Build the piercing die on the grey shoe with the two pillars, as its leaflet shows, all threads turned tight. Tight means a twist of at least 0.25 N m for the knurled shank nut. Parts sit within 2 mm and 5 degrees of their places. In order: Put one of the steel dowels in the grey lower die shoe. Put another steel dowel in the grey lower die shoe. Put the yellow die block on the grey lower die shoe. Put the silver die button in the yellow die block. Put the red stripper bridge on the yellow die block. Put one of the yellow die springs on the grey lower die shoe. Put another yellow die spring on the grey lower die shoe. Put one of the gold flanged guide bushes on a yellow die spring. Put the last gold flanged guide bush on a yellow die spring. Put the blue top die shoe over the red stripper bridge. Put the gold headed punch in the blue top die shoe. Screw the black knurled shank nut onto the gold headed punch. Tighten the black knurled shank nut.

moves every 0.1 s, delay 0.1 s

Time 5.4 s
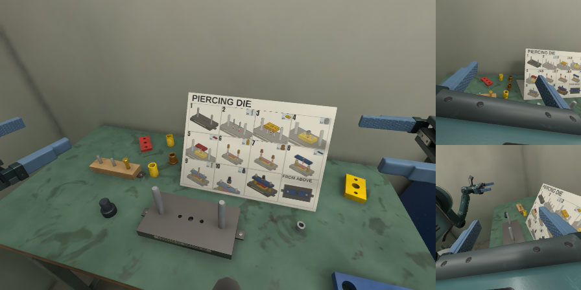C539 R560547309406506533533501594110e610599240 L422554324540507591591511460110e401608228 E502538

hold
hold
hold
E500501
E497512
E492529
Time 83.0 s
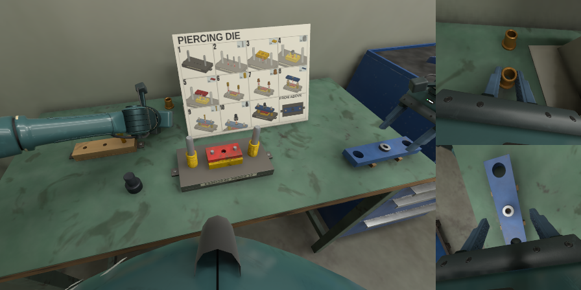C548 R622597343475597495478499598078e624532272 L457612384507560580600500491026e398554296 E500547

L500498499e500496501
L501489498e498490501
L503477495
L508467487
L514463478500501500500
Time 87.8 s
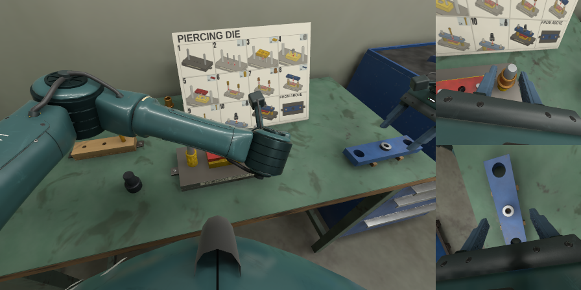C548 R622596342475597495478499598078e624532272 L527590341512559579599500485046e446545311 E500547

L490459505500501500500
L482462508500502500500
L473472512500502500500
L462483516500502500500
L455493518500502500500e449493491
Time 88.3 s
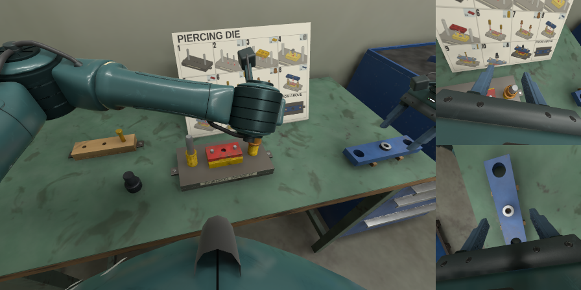C548 R622596343475597495478499598078e624532272 L518573346515560579598500482053e432536311 E500547

L451501520500502500500
L450505521500502500500
L451510522
L452511523500501500500
L453514524500501500500e460506478
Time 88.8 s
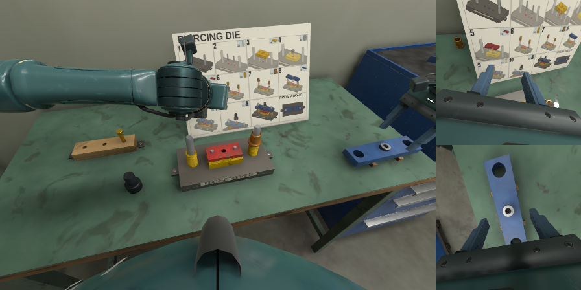C548 R622596343475597495478499598078e624532272 L492575357517560578598500479053e406539302 E500547

L454514525500501500500e467502478
L455516527500501500500
L457517530500501500500
L460518533500501500500
L463519535500501500500
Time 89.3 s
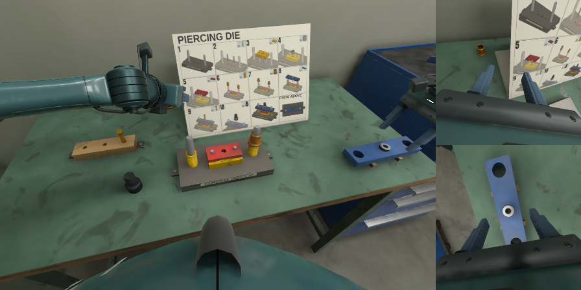C548 R622597343475597495478499598078e624532272 L469583372519560578597500477053e392542293 E500547

L467520538
L473521541500501500500e506505505
L482521541e514503512
L491519540
L498515532
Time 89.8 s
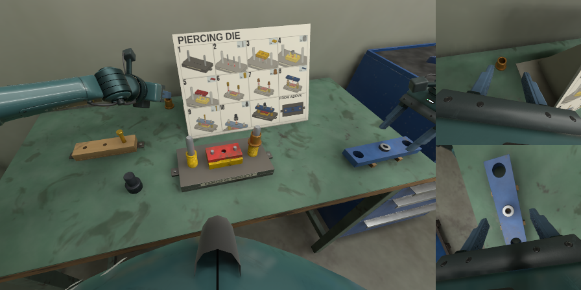C548 R622596343475597495478499598078e624532272 L455594393520560577597499475053e396545296 E500547

L501511522
L502505511
L502501504
hold
hold
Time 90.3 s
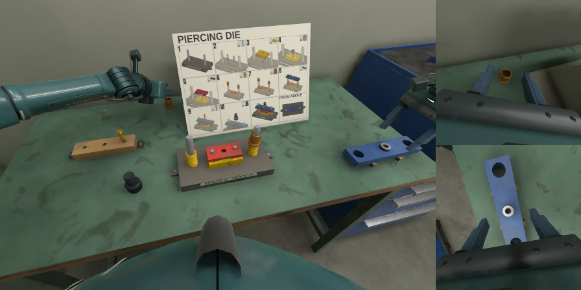C548 R622596343475597495478499598078e624532272 L456598401520560577597500475053e401546299 E500547

L502511505500501501500
L503521511
L504527512
L503525511
L502521508
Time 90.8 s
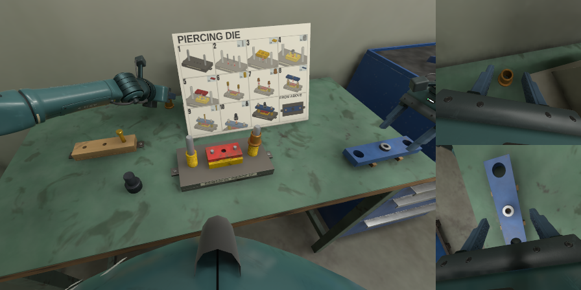C548 R622596342475597495478499598078e624532272 L457606405521560577597500474053e407552302 E500547

L502517506
L501510504
hold
hold
hold
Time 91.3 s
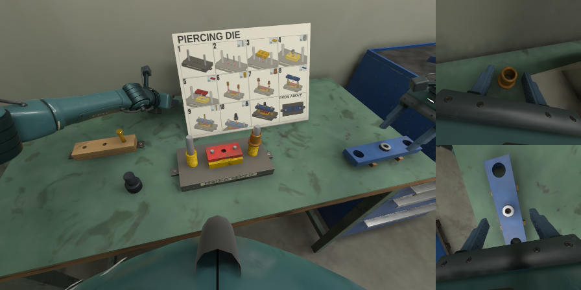C548 R622596343475597495478499598078e624532272 L458612407521560577597500474053e410555303 E500547

L500499500500500500460
L500500500500500500460
L500500500500500500460
L500500500500500500460
hold
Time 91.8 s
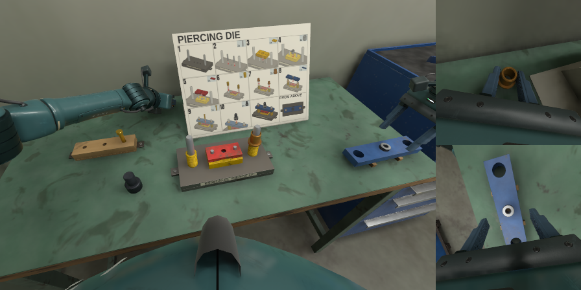C548 R622596343475597495478499598078e624532272 L458612407521560577597500474026e410555303 E500547

hold
L501495497e498494501
L502487492
L504479483500501500500
L506475470
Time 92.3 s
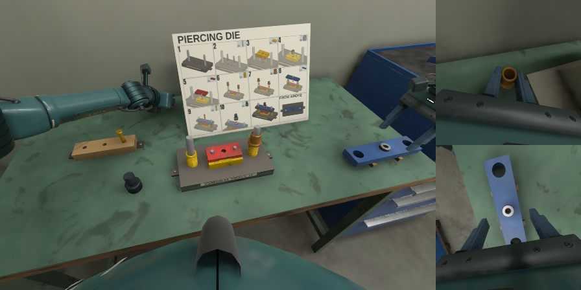C548 R622596342475597495478499598078e624532272 L458609405520560577597500474026e409553303 E500547

L509473460500501500500
L512474455500501500500
L514475453e477489484
L516475452500501500500e481488486
L517476451500502500500e485489488
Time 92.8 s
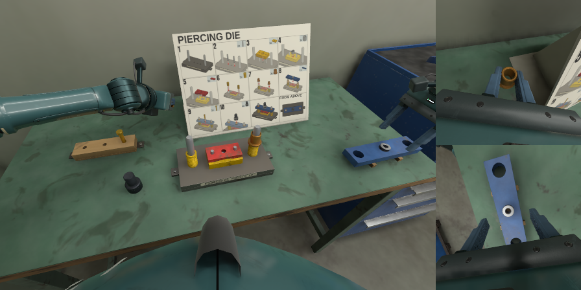C548 R622597343475597495478499598078e624532272 L464594380522560577596501472026e393547293 E500547

L518477452e488491490
L519478452e492493493
L521478452499501500500e495494496
L522479451e499492500
L523482452499501500500e503492504
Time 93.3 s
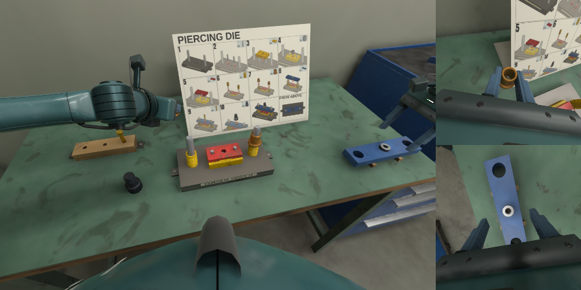C548 R622596343475597495478499598078e624532272 L474582355523560576595500470026e389542290 E500547

L525484453500501500500e509494509
L525487456500501500500e514495513
L522492463500501500500e516497514
L517500473e515501512
L511503484500501500500e510502508
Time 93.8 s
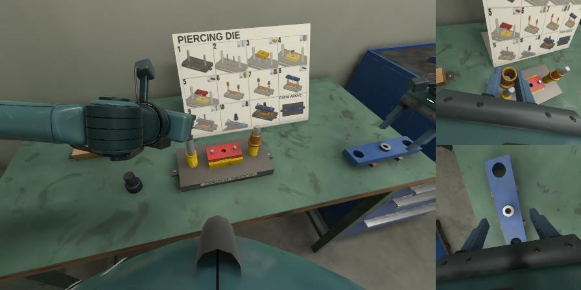C548 R622596343475597495478499598078e623532272 L484577334525560576595500469026e395540296 E500547

L505503493
hold
hold
hold
L500503500
L500507500
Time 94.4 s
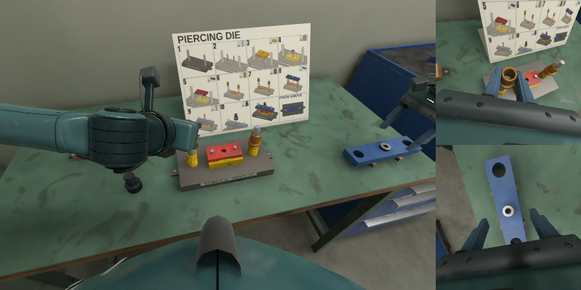C548 R622596343475597495478499598078e624532272 L486578333525560576595500468026e397541297 E500547

L500510500
L500510500
L500512500
L500516500
L500520500
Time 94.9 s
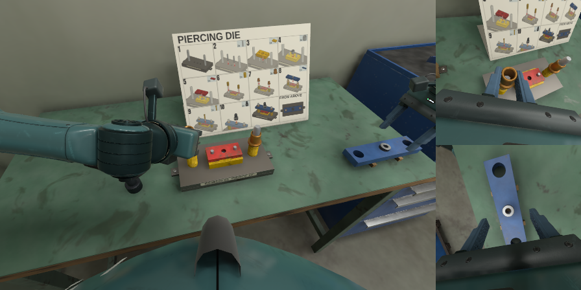C548 R622596343475597495478499598078e624532272 L486584333525560576595500468026e397545296 E500547

L500521500
L500519500e501507500
L500514500e500504500
L500510500
L500509500
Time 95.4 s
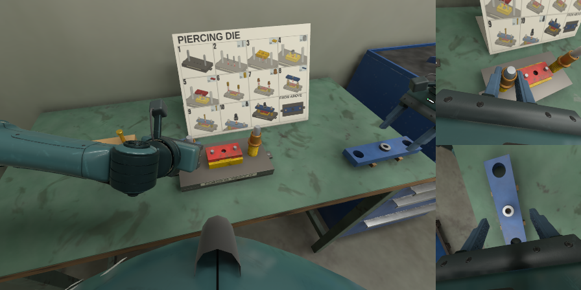C548 R622596343475597495478499598078e624532272 L486593333525560576595500468026e397550296 E500547

hold
hold
hold
R497510499500499500500 L500500500500500500516
R494521498
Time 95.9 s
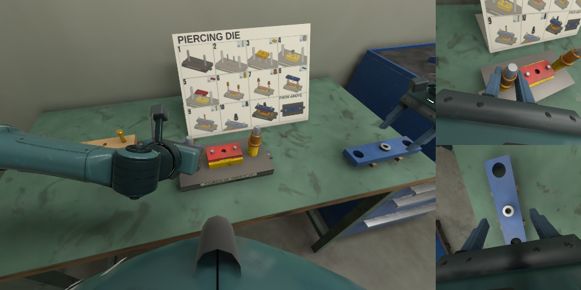C548 R622598342475597495478499598078e624533272 L486594333525560576595500468030e397551296 E500547

R494526498
R496525499
R497521499
R498516499
R499509500
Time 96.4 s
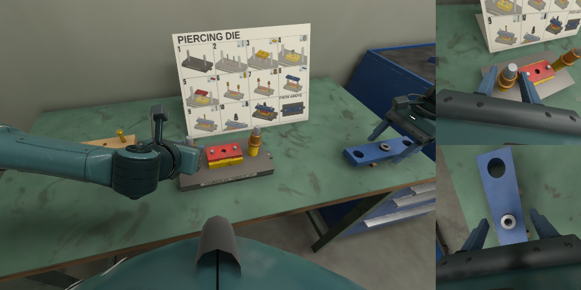C548 R620610342475597495478500597078e623537273 L486594333525560576595500468042e397551296 E500547

hold
hold
hold
R500500499500500500460 L501488501500499500500
R500500499500500500460 L501476503
R500500500500500500460 L499469507499497500500
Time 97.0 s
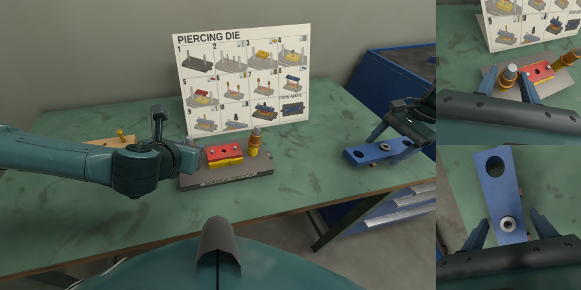C548 R620610342475597495478499597069e623537273 L486591333525560576595500469042e398548297 E500547

R500500500500500500460 L494469511499496500500
R500500500500500500460 L485476514499495500500e492482495
R500500500500500500490 L474485514499495500500e481485486
R500500500500500500490 L461493514499495500500
R500500500500500500490 L451499513499494500500
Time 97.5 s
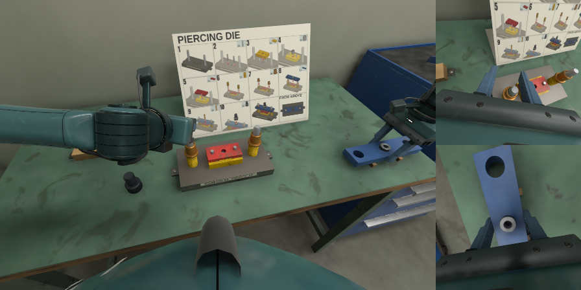C548 R620611342475597495478499597054e623537273 L478579339519561577597500476042e390541291 E500547

L446504511499494500500
R499498500 L446506510500495500500
R497489500 L446507508500496500500e471500456
R491477499 L446508507500496501500e476498458
R478463500 L448509506499496501500e481498462
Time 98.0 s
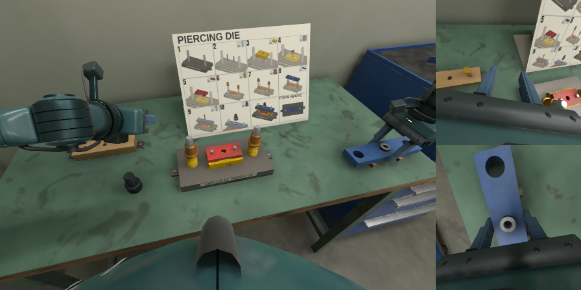C548 R619610341476597494478500597054e623536271 L450582345512562577599500485042e373541269 E500547

R465456500 L453510504499496500500
R457454499e501481494 L464510504500496500500
R453460498500501501500e499483497 L477510503500497500500
R449466497e497486501 L488506502500498500500
R447472496e495489505 L495503500
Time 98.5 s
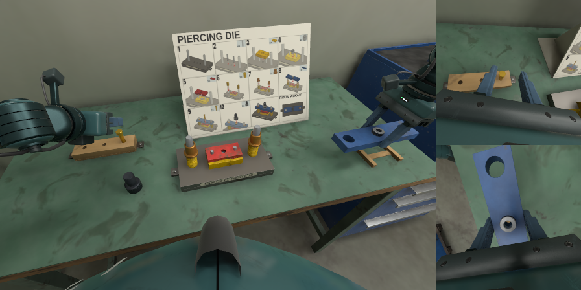C548 R599591341476597495479500598054e624528270 L432587348507563577600500491042e369542259 E500547

R447474497e492486508
R447475497501500501500e490486511
R446477497e488487513
R446479497e485487516
R445481496e482486518
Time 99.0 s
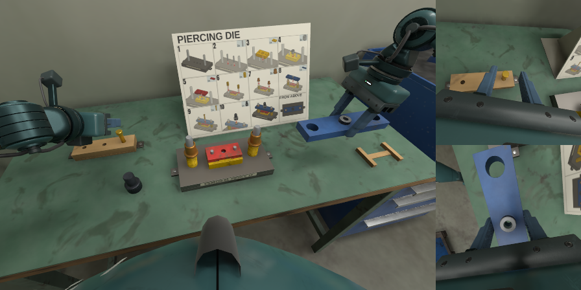C548 R571581339476597495479499598054e618522276 L431587348506563577600500492042e369542259 E500547

R445483496e480486519
R444484496e477487521
R445486496500501500500e474487521
R444489496e471488522
R445490497e469489521
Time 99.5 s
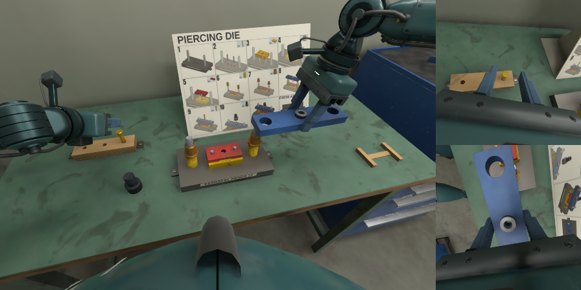C548 R542576338476597495480500598054e606515287 L431587348506563577600500492042e369542259 E500547

R445492497501500501500e466490521
R446495497e465492519
R448498496e463493518
R453501497e465497516
R465503498e473500512
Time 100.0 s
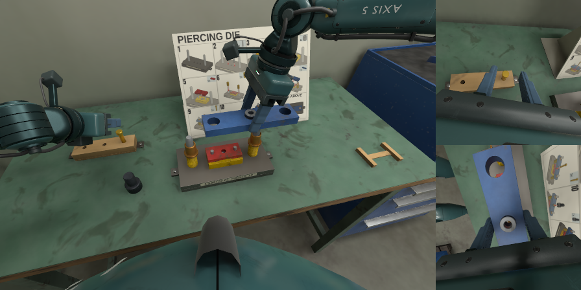C548 R514576336476597496480499598054e587512298 L431587348506563577600500492042e369542259 E500547

R477504499e482502508
R490501500e491501504
Re498499500
R502494500501501500500
hold
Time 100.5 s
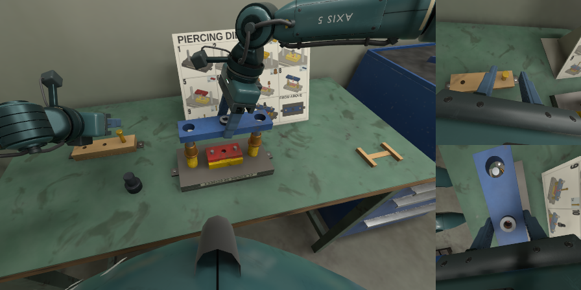C548 R505579336476597496480499598054e582513300 L431587348506563577600500492042e369542259 E500547

hold
hold
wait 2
L500499498
hold
hold
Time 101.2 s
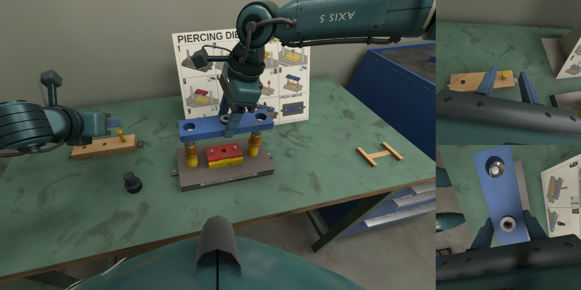C548 R505579336476597497481499598054e582513300 L431587348506563577600500492042e369542259 E500547

R500494499500500501500
hold
R500496499
R499498498500499499500
R498499497499499499500
R498499497
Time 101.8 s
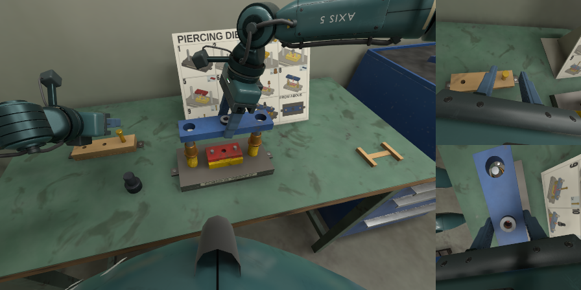C548 R505580336476597496480499598054e581513301 L431587348506563577600500492042e369542259 E500547

R499499497
R500500498
R500500499
R501501500
R501501499
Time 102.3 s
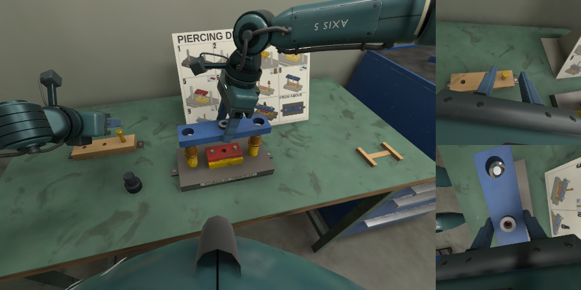C548 R504583335476597495480500598054e581514301 L431587348506563577600500492042e369542259 E500547

R501501499
R500500499
R500500500
R500500499
R500500499
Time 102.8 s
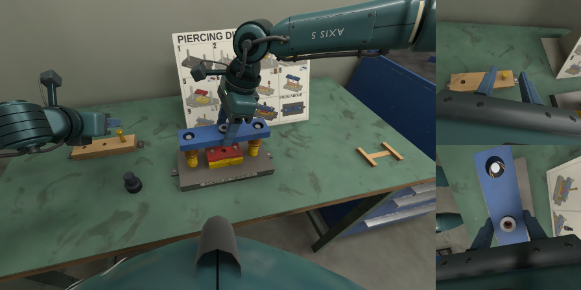C548 R504586335476597495480500598054e581516302 L431587348506563577600500492042e369542259 E500547

R500500499
R500500500
R501501499
R500501499
R501500499
